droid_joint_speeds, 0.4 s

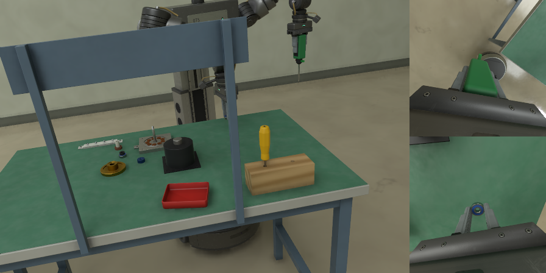R joints 102 23 -114 99 -69 7 87, 531 -180 103, 1 0 -100, -98 19 -1, 28. L joints 135 48 -122 133 -73 23 -9, 396 317 254, 0 -1 -100, 0 -100 1, 42. Torso joints 770. Base. Camera 1594 -835 575, -81 42 -41, 49 86 -10

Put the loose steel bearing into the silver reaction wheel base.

[0.15, 0.59, -0.09, 0.65, -0.03, -0.15, 1.00, 0.83, 0.00, 0.01, 0.00, 0.00, 0.00, 0.00, 0.00, 0.73, 0.001, 0.000, 0.000, 0.000]
